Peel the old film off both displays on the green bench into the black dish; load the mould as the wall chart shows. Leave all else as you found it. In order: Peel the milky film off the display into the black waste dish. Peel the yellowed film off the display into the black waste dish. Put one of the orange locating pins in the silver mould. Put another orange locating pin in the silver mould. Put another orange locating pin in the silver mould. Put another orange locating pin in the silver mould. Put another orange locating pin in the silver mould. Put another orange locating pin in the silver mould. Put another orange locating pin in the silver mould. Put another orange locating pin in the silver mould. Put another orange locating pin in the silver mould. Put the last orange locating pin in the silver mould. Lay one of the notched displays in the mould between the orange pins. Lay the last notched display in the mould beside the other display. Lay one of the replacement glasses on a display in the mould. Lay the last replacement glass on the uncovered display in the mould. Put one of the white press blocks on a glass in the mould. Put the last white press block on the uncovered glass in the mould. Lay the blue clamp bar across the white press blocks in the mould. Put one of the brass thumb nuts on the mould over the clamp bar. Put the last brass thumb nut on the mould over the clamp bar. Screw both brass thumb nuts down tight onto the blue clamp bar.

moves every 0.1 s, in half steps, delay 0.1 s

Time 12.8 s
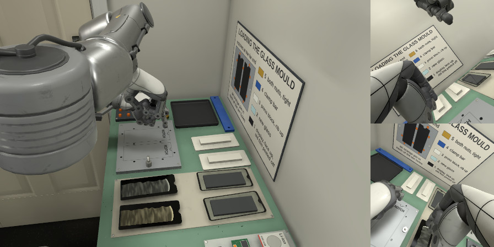C535 R474602399479598506597520512000t522547587i519551634m507547580r489544572e463535306 L485629428560580496421560506000t522453587i518444633m507453581r489456572e351629432

R422514481512522556500i500501500e502496468
R420508482513530562500e502498464
R424496485514538566500e501500462
R431484490513544569500i500502501e500500456
R446472495513552569500e500496456 Le504498500
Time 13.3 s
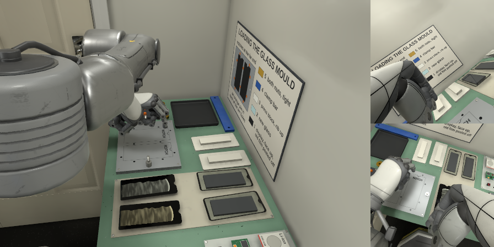C535 R452605396439574527576564496000t522547587i519549634m507547580r489544572e463534298 L484629428560580496420560506000t522453587i518444633m507453581r489456572e351629432

R465466500511560573500e499498454
R489462504509568574500e498502453
R516458507505574571500e496498454 Le505498501
R540464504502578571500e496498454
R563474500500582567500e494498455 Le502498499
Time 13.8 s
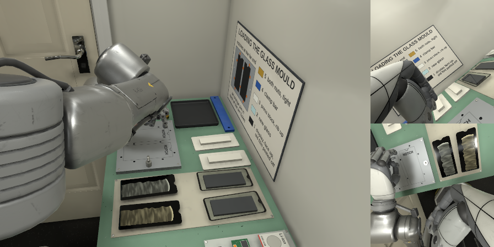C535 R447593399438523575507597476000t522547587i519551634m507547580r489544572e462531284 L485629428560580496420560506000t522453587i518444633m507453581r489456572e351629432

R584486492497584565500e494498455
R599500479494584561500e491498454
R608514466492582558500e491500457
R608526455490580554500e492500458
R604534443488576551500e491500461
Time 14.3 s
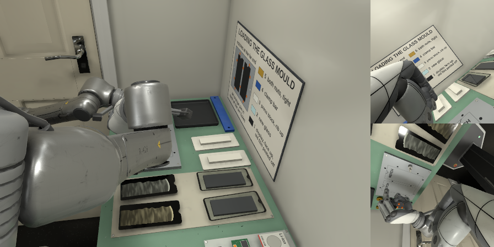C535 R474592395499508600441580493000t522547587i519551634m507547580r489544572e460529273 L485629428560580496420560506000t522453587i518444633m507453581r489456572e351629432

R596540434488570547500e491496466
R584544430489564541500e492494470
R570544430490558534500e492498475 Le504500500
R555540435490548529500e493500476
R541534443491538524500e495498484 Le504498500
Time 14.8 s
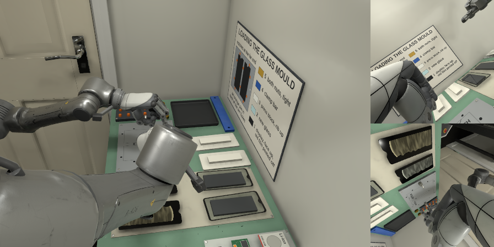C535 R498604377547527584420554528000t522547587i519551634m507547580r489544572e458528265 L484629427560580496420560506000t522453587i518444633m507453581r489456572e351629432

R530526457493528516500e497498490
R518516471494520510500e498502497
R506506487
hold
R497498499500500500500
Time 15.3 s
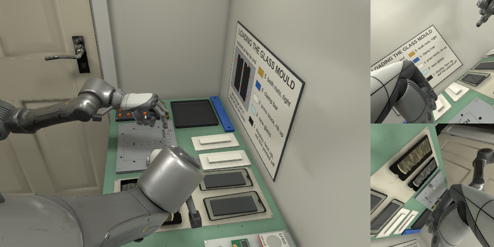C535 R505610368558536573421546541000t522547587i519551634m507547580r489544572e457528262 L485629427560580496420560506000t522453587i518444633m507453581r489456572e351630432

hold
hold
R498498501
hold
R497496502
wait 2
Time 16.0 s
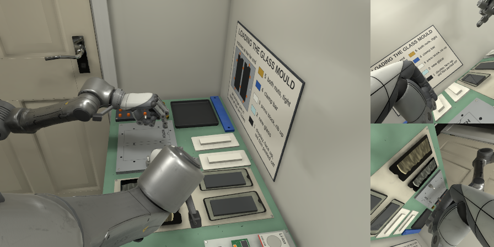C535 R505610369558536573421546541000t522547587i519551634m507547580r489544572e457528263 L485629427560580496420560506000t522453587i518444633m507453581r489456572e351630432

hold
R498498501500502500500
R509498507503506501500
R523496515505514501500
R539494523506524503500e505530513
R556494527509534507500e505542516
R565498524510544513500e501556513
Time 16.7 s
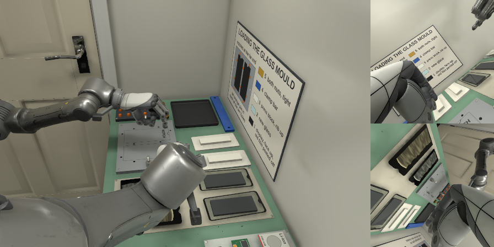C535 R512609372566535566426542552000t522547587i519551634m507547580r489544572e457534264 L485629427560580496421560506000t522453587i518444633m507453581r489456572e351629432

R569510515511552522500
R568522501511558531500
R558540489509560543500e488598512
R541554476508560553500e481604511
R516570472507556568500e478604518
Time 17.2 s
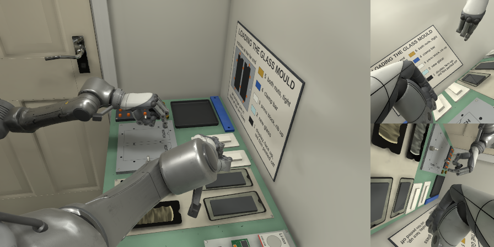C535 R529614372579548537448522583000t522547587i519551634m507547580r489544572e457550267 L485629428560580496420560506000t522453587i518444633m507453581r489456572e351629432

R497578472510554580500e477596528
R466582483515544591500e475592536
R437568500522532596500e472584540
R415548513528520595500e472576540
R407522523536508588500e473566537
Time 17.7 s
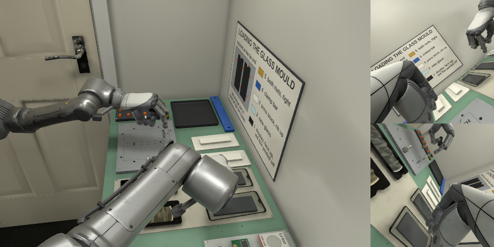C535 R521637368528594521489481598000t522547587i519551634m507547580r489544572e449578275 L485629428560580496420560506000t522453587i518444633m507453581r489456572e351629432

R410500525539500577500e474558534
R424484521539498563500e478550529
R442478516536496549500e480536526
R459478510528496535500e487524522
R475484505517498520500e494514517
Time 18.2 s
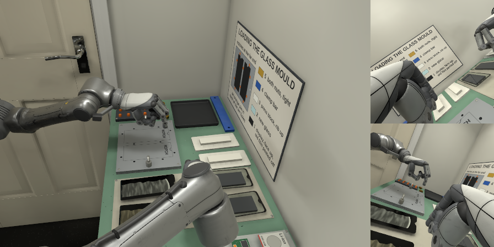C535 R499636374474582552509449585000t522547587i519551634m507547580r489544572e442590280 L485629428560580496420560506000t522453587i518444633m507453581r489456572e351629432

hold
hold
hold
R498496501
Re505504504 L497496499e506508503
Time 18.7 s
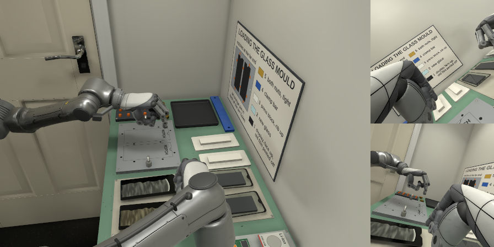C535 R497634375469577555512445583000t522547587i519551634m507547580r489544572e442591281 L485629428560580496420560506000t522453587i518444633m507453581r489456572e351629432

R497496499e506510499 Le510516506
Re506516494 Le514524508
Re507522491 Le517528509
Re507524491 Le518534510
Re509526492 Le521534511
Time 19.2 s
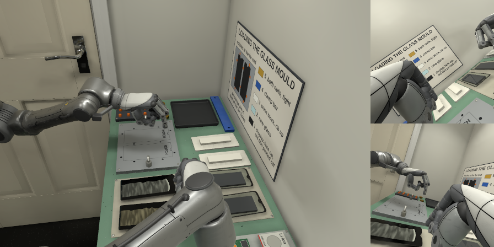C535 R497634375469578555512446583000t522547587i519551634m507547580r489544572e442595277 L484629427560580496420560506000t522453587i518444633m507453581r489456572e353636434

Re509524492 Le519536509
Re508524493 Le519534509
Re507522496 Le519530509
Re506516499 Le516524507
R497500499e505512501 L498500501e512516505
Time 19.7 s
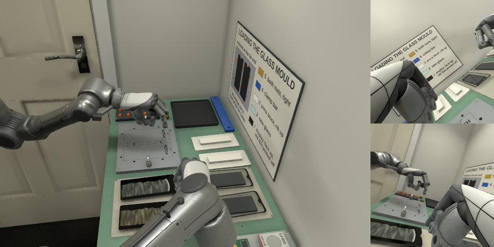C535 R497634375469578555512446583000t522547587i519551634m507547580r489544572e444601274 L484629427560580496420560506000t522453587i518444633m507453581r489456572e357644436

R497500499 Le509508504
hold
hold
L498500497
L499500482
L500502465e506502490
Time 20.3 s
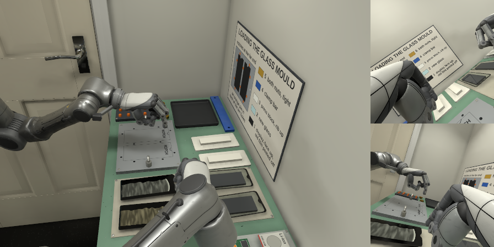C535 R497634375469577555512446583000t522547587i519551634m507547580r489544572e444602274 L484629427560580496420560506000t522453587i518444633m507453581r489456572e358645435

L500504437e507502484
L499506412e509502481
L499506396e516502484
L499508392e523498491
L501516392e526496494
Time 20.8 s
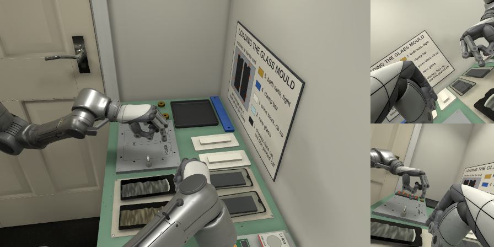C535 R497634375469577555512446583000t522547587i519551634m507547580r489544572e444602274 L485631407560580496420560506000t522453587i518444633m507453581r489456572e360646431

R498500501 L505524399498502501500e530494499
R497508506 L512544423e527494507
R497516511 L518560452e521494516
R495524515500498500500 L517558478e515494521
R496528516 L512542493e507496512
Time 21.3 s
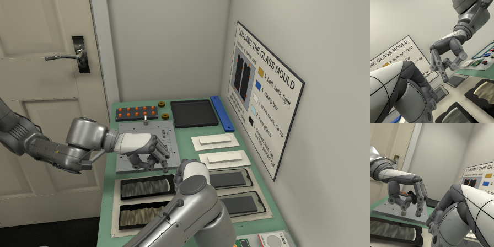C535 R497637376469577555512445583000t522547587i519551634m507547580r489544572e444604276 L488642386560580496420560506000t522453587i518444633m507453581r489456572e366644432

R495530519 L503520498e502498503
R495530519500500500500
R495526515
R495520512
R497510506
